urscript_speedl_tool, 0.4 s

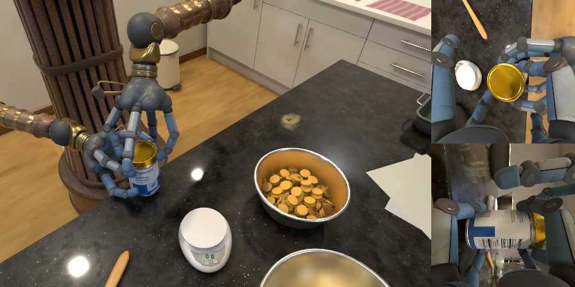R -163 596 531, 88 2 -48, -33 -70 -63, 96, tips 0 -60 178, 56 -7 177, -7 56 177, -56 9 177. L -158 532 532, -4 87 -50, -100 0 7, 77, tips 0 54 178, 116 0 177, 0 -43 178, -116 0 177. Camera 672, 3 68 73, 100 -4 0

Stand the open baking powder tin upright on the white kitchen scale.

speedl(in_tool([0.000, 0.000, 0.000, 0.00, 0.00, 0.00]), a=5) # right
rq_move(149) # right
set_thumb([0.000, -0.004, 0.000]) # right
set_index([0.000, 0.011, 0.001]) # right
set_middle([0.004, 0.002, 0.000]) # right
set_ring([-0.003, -0.017, -0.002]) # right
speedl(in_tool([0.002, 0.001, -0.006, 0.00, 0.00, 0.00]), a=5) # left
rq_move(174) # left
set_thumb([0.000, -0.031, -0.021]) # left
set_index([0.000, 0.000, 0.000]) # left
set_middle([-0.002, 0.038, -0.040]) # left
set_ring([0.000, 0.000, 0.000]) # left
